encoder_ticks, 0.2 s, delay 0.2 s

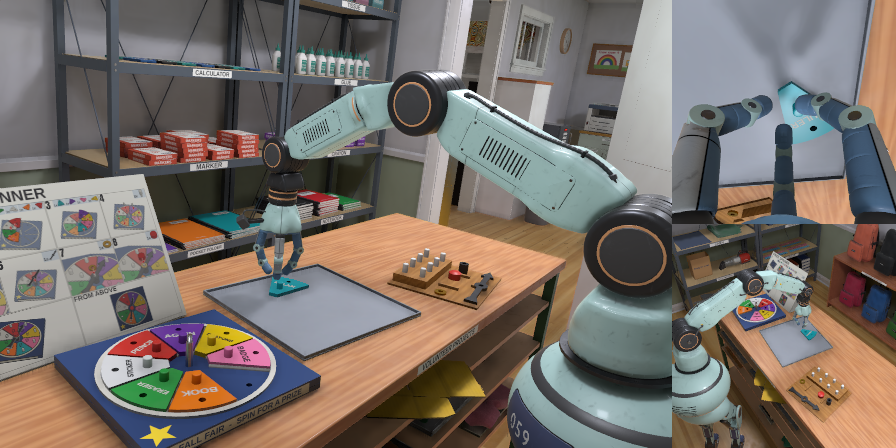R joints 53 58 59 6 60 42, 383 -531 66, 0 1 -100, -15 -99 -1, 26, tips 0 -21 146, 18 10 147, -18 10 147. Torso joints 306. Base. Camera 570 582 502, -26 -93 -27, -97 24 10
2656,2710,2718,2111,2732,2529,26,0,-21,146,18,10,147,-18,10,147,306,0,0,2048

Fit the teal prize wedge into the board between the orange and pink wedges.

2677,2747,2671,2111,2741,2462,26,0,-21,146,18,10,147,-19,10,147,306,0,0,2048
